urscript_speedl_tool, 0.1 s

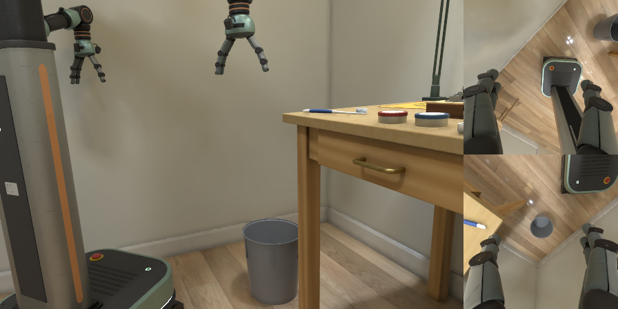R 31 -41 1025, 0 100 0, -91 0 42, 126, tips 0 -75 146, 12 74 147, -12 74 147. L -560 -41 1338, 0 100 0, 91 0 -42, 126, tips 0 75 145, 12 -74 147, -12 -74 147. Camera 855, -1 21 98, 100 5 0

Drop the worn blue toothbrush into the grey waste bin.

speedl(in_tool([0.002, -0.013, 0.003, -0.01, 0.01, 0.09]), a=5) # right
rq_move(0) # right
set_thumb([0.000, 0.020, 0.000]) # right
set_index([0.000, -0.020, 0.000]) # right
set_middle([0.000, -0.020, 0.000]) # right
speedl(in_tool([0.000, 0.000, 0.000, 0.00, 0.00, 0.00]), a=5) # left
rq_move(0) # left
set_thumb([0.000, 0.000, 0.000]) # left
set_index([0.000, 0.000, 0.000]) # left
set_middle([0.000, 0.000, 0.000]) # left
